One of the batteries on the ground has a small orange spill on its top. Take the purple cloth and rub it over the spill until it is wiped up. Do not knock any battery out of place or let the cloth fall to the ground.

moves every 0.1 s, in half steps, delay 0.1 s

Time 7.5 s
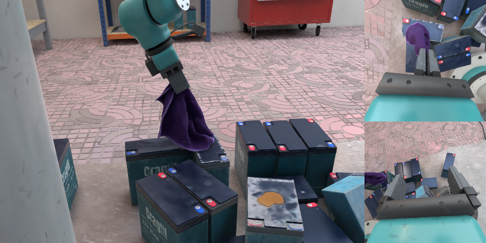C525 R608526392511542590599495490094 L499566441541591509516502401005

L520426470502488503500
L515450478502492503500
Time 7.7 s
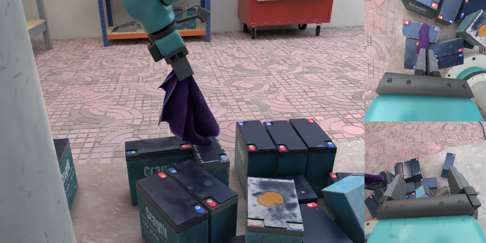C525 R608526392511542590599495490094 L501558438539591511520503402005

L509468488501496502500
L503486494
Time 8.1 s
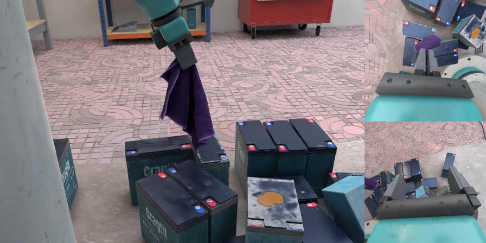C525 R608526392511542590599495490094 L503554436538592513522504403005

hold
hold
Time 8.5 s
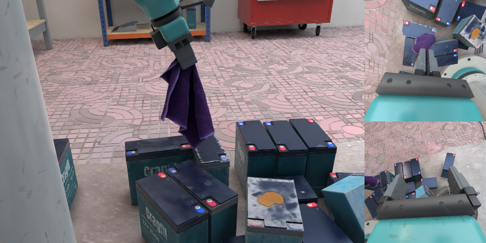C525 R608526392511542590599495490094 L503554436538592513523504403005

hold
hold
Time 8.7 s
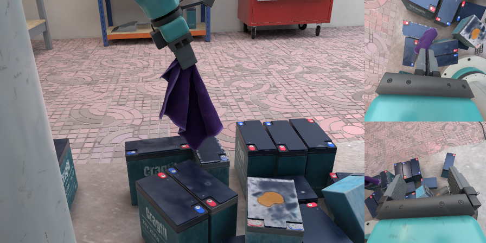C525 R608526392511542590599495490094 L503554436538592513523504403005

hold
hold
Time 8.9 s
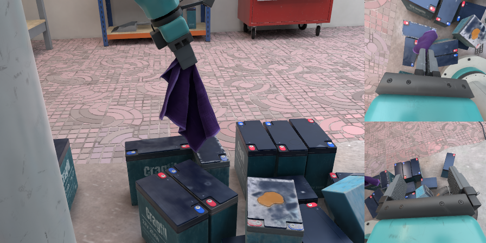C525 R608526392511542590599495490094 L503554436538592513523504403005

L507500489
L516500475500502500500
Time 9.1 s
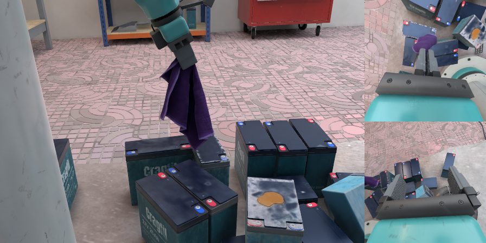C525 R608526392511542590599495490094 L503554435538592513523504403005

L527500455498504501500
L538500434497506502500
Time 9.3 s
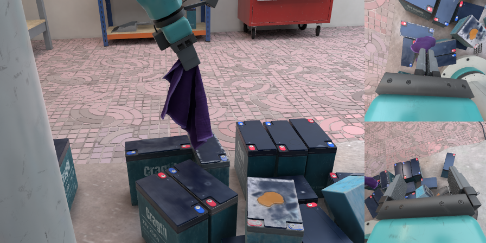C525 R608526392511542590599495490094 L506554431538592512521504402005

L547500418495508503500
L552502410495508503500
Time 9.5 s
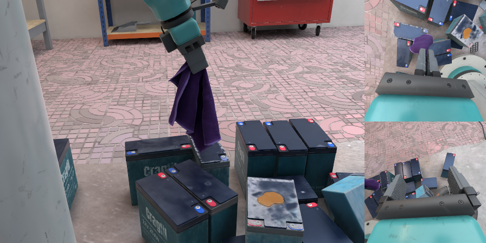C525 R608526392511542590599495490094 L511554422537592509518502402005

L554500409497510502500
L553500407499510503500
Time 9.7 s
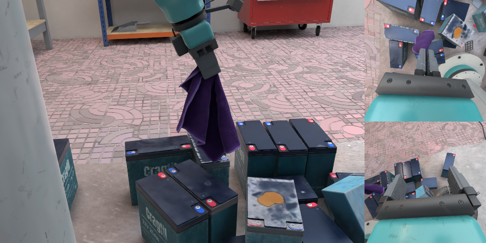C525 R608526392511542590599495490094 L517554412537593507515502401005

L553500407501510502500
L554500409501512502500
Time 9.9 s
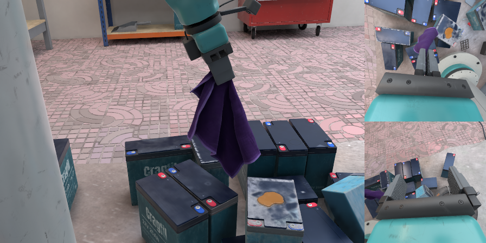C525 R608526392511542590599495490094 L522554402536593506511502401005

L552502410501516502500
L553508412503522498500
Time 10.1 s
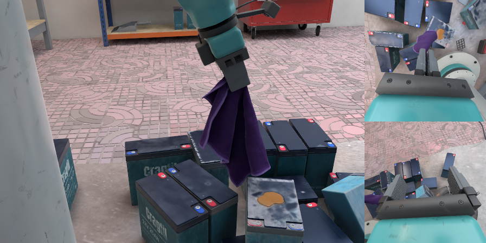C525 R608526392511542590599495490094 L528554392535593505506503400005

L546528427502540496500
L537548444503560494500
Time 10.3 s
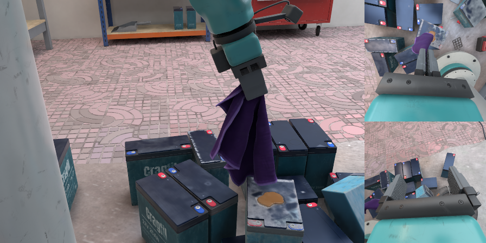C525 R608526392511542590599495490094 L533557384537593501492504400005

L522562466502570492500
L512570484504576491500
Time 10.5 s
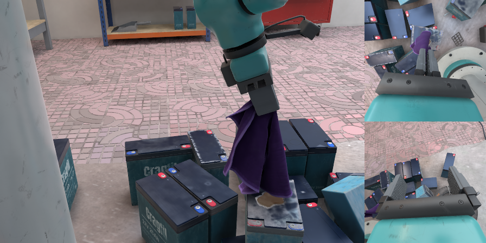C525 R608526392511542590599495490094 L536563380538592492467506406005

L506572494507578489500
L502576496509580488500
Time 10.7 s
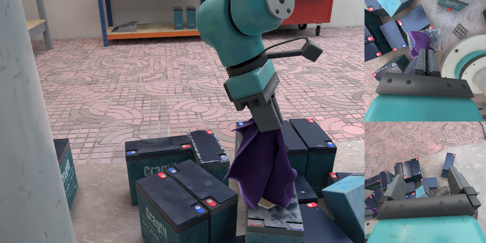C525 R608526392511542590599495490094 L537571379538591483442510419005

L502576499514578488500
L503574501516576488500
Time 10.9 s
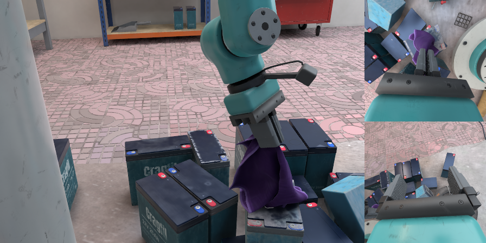C525 R608526392511542590599495490094 L538579378536590476422516439005

L501568502518572487500
L501560502519562489500
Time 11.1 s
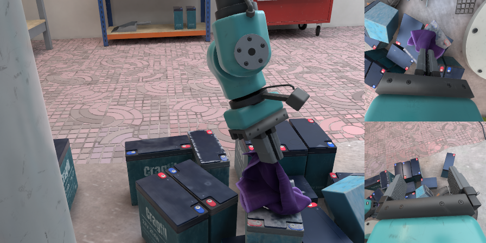C525 R608526392511542590599495490094 L538587378533590472410522464005

L501544502514544492500
L500526504509528495500
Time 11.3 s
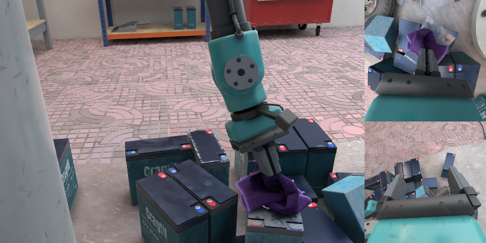C525 R608526392511542590599495490094 L538592378531591472405527482005

L500512504505514497500
hold
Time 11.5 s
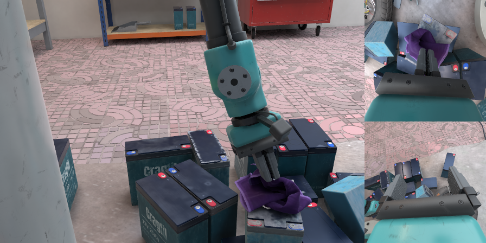C525 R608526392511542590599495490094 L538593379531591472405528488005

hold
hold
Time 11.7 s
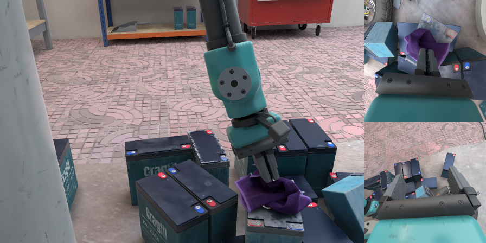C525 R608526392511542590599495490094 L538593379531591472405528488005

L498494457498510504500
L494490421494518506500
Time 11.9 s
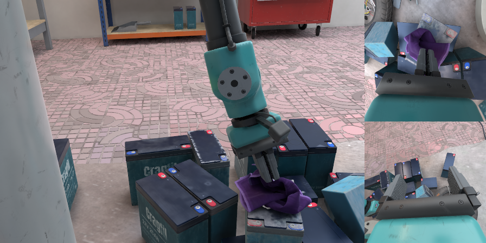C525 R608526392511542590599495490094 L538593375529591470404527490005

L486496439496512505500
L481504488497500502500
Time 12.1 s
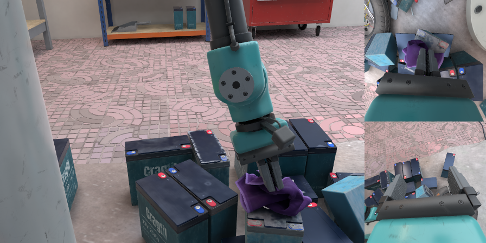C525 R608526392511542590599495490094 L537592368526591468403525495005

L490508543500490500500
L503510581504482495500
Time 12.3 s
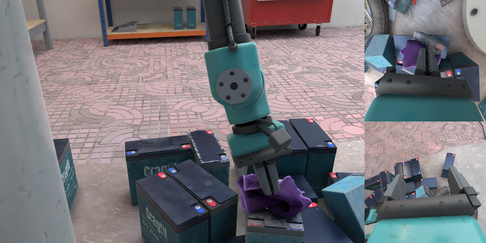C525 R608526392511542590599495490094 L535593371527591468404525491005

L517506601508480491500
L521502594511484491500
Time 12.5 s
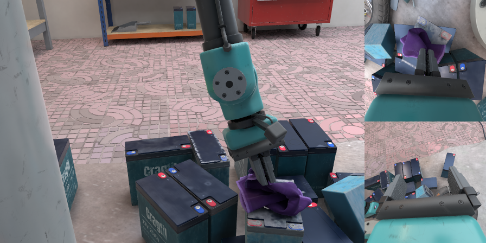C525 R608526392511542590599495490094 L537594382532591473405529485005

L524498558508492493500
L524496514505502497500
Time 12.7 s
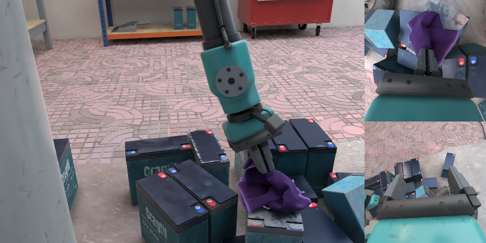C525 R608526392511542590599495490094 L539594389535591477407532482005

L511494459501510502500
L499492418494516506500
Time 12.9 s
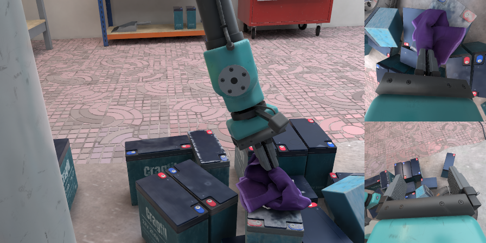C525 R608526392511542590599495490094 L541593386534591476406531485005

L485494398491520508500
L476496406492518509500
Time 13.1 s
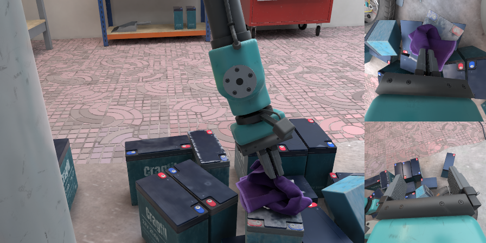C525 R608526392511542590599495490094 L540592378531591472405529490005

L474500443494510506500
L477504488495500503500
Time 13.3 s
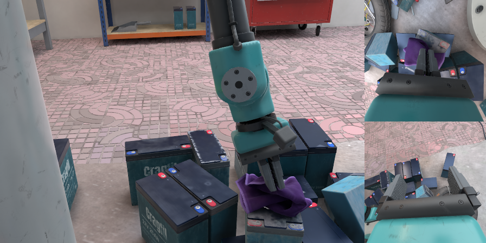C525 R608526392511542590599495490094 L537592368526591468403525495005

L489508541499490498500
L503510581504484495500
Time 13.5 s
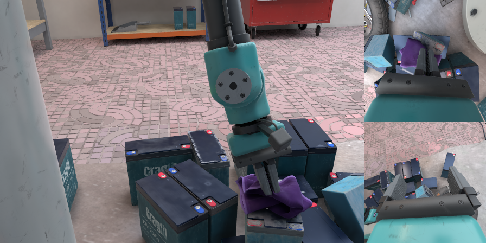C525 R608526392511542590599495490094 L535593371527591468404526491005

L514506600509482492500
L522502595511484491500
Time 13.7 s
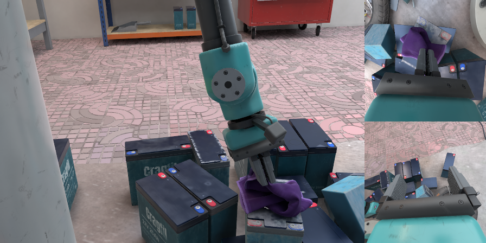C525 R608526392511542590599495490094 L536594379530591471405527486005

L527498559508490493500
L522496510505500497500
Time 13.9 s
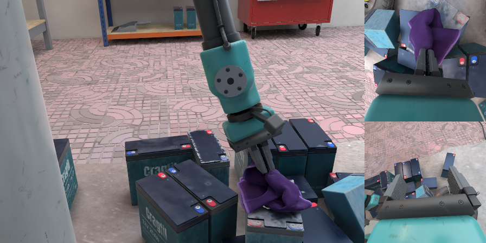C525 R608526392511542590599495490094 L539594389535591476407531482005

L511494459500510500500
L499494418494518506500
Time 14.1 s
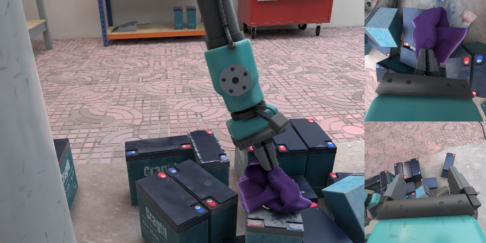C525 R608526392511542590599495490094 L541593386534591476406532485005

L485494398492520509500
L477494407492518509500
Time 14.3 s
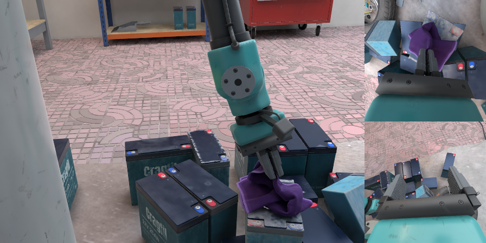C525 R608526392511542590599495490094 L540593378530591472405529490005

L474498443494510506500
L477504488497500502500
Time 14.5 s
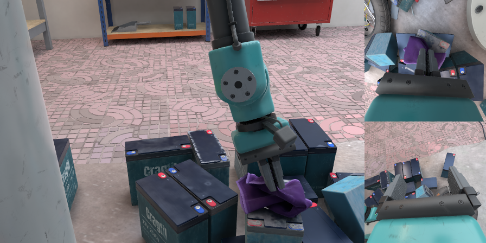C525 R608526392511542590599495490094 L537592368526591468403525495005

L489510541499490498500
L504510583504482495500
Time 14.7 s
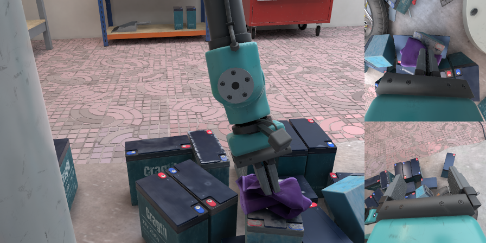C525 R608526392511542590599495490094 L535593371527591468404526491005

L514506600509482492500
L522502595511484491500
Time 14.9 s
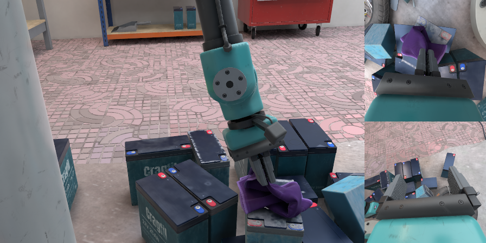C525 R608526392511542590599495490094 L537594382532591473405529485005

L527498559508492493500
L522496510502500496500
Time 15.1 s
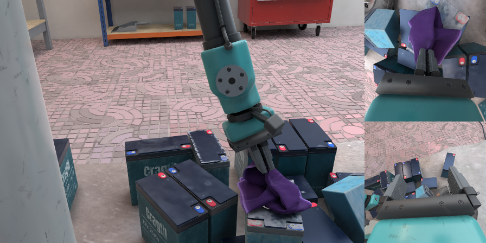C525 R608526392511542590599495490094 L539594389535591477407532483005

L510494457498510501500
L499494418496518505500
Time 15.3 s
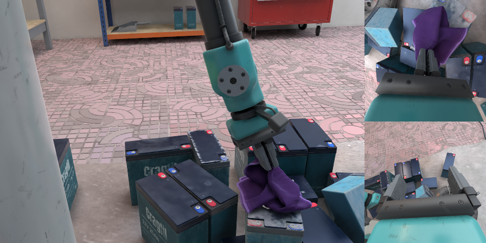C525 R608526392511542590599495490094 L541593386534591475406531485005

L486494400493520508500
L476494406492518509500
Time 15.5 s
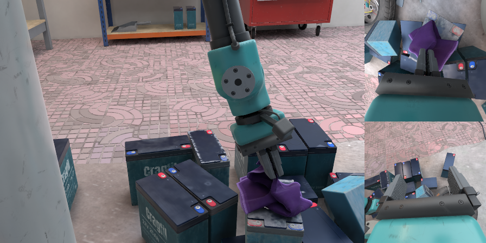C525 R608526392511542590599495490094 L539592375529591471404528491005

L474498443492510507500
L479504487495500503500
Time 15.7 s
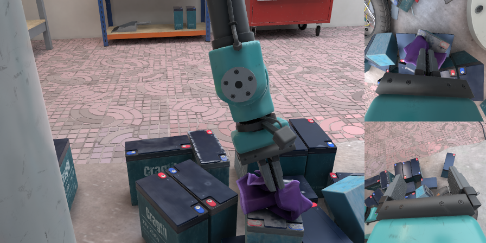C525 R608526392511542590599495490094 L537592368526591467403525495005

L489508541501490497500
L502510584506482494500
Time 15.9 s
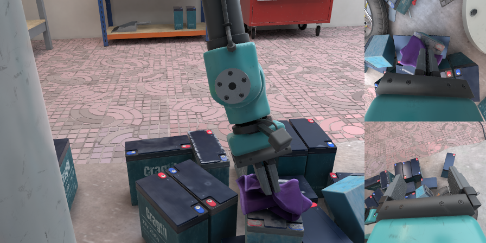C525 R608526392511542590599495490094 L535593371527591468404526491005

L514508600508482493500
L524504594509484492500
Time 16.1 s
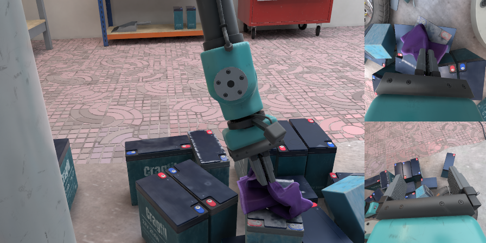C525 R608526392511542590599495490094 L537594382532591472405529485005

L525498560508492493500
L521496513505500497500
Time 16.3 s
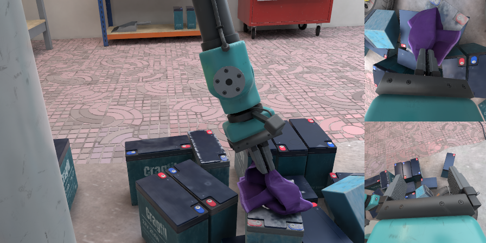C525 R608526392511542590599495490094 L539594389535591476407531483005

L502498460499508503500
L485500426494512506500
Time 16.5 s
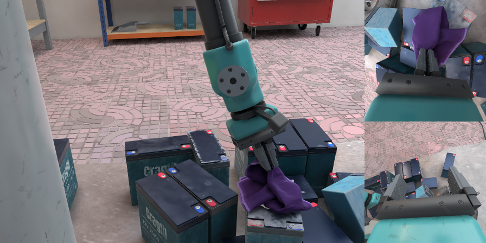C525 R608526392511542590599495490094 L540593386534591476406531485005

L484500444493510504500
L494500478497504502500
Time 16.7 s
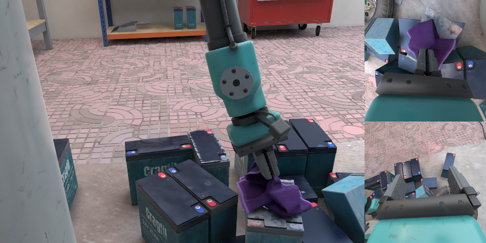C525 R608526392511542590599495490094 L538594379531591472405529488005

hold
hold
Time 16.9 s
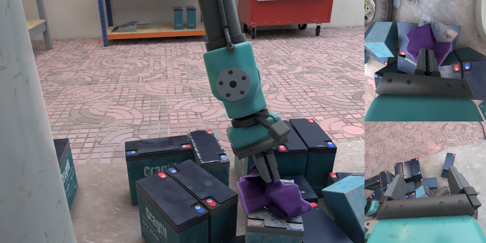C525 R608526392511542590599495490094 L538594379531591472405528488005

hold
hold
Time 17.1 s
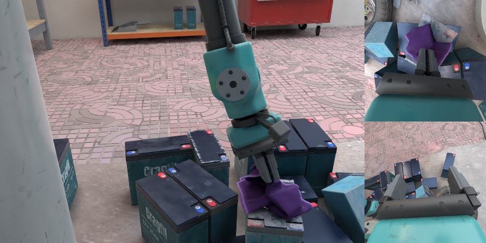C525 R608526392511542590599495490094 L538594379531591472405528488005

hold
hold
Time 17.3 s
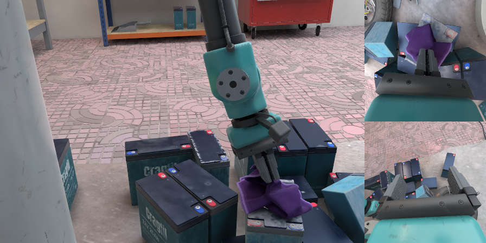C525 R608526392511542590599495490094 L538594379531591472405528488005

L500490500498492501500
L499480498493480504500
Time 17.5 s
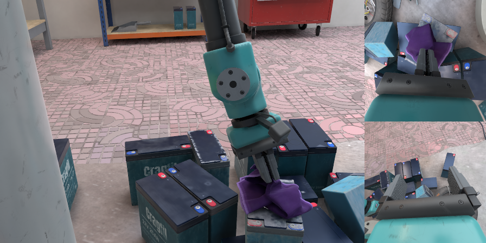C525 R608526392511542590599495490094 L538593379531591472405528485005

L501464497488460507500
L501450497483440510500
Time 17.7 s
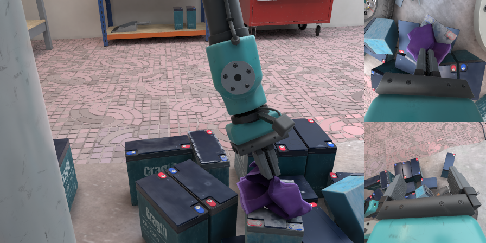C525 R608526392511542590599495490094 L538589378533590472408525471005

L503438498482428513500
L501434497482422513500
